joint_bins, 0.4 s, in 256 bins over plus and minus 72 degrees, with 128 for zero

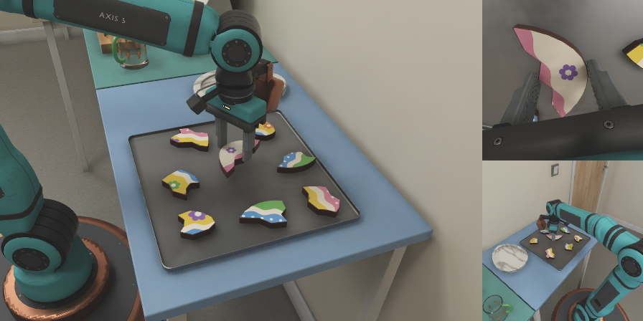R joints 26 -13 118 0 75 -50, 464 -198 59, 0 0 -100, -41 91 0, 54. Camera 158 -808 589, 36 68 -64, 89 -45 3

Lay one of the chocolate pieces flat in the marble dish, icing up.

109 134 122 128 128 210 118
